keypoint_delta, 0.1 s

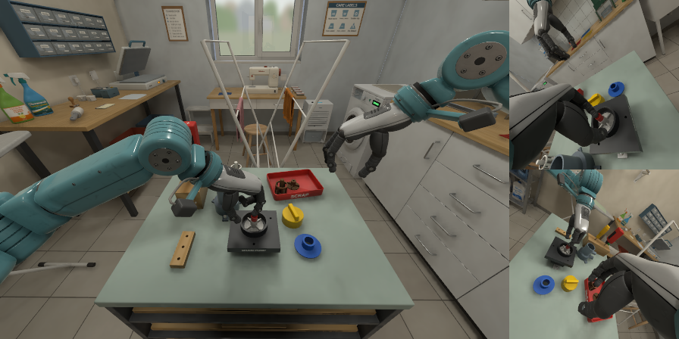R 199 219 319, 0 100 0, -91 0 42, 43, tips 15 18 125, 24 76 125, 6 76 126. L -18 314 273, 4 100 2, -91 5 -42, 14, tips 15 -26 124, 15 -67 125, 6 -43 74. Base. Head 0 35. Camera 1284, 0 57 82, 100 0 0

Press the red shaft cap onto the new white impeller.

R500500502503500498495500501t500499500i500500500m500501500 L501514503486499493494502497t500500500i499497501m500500500 B500500500
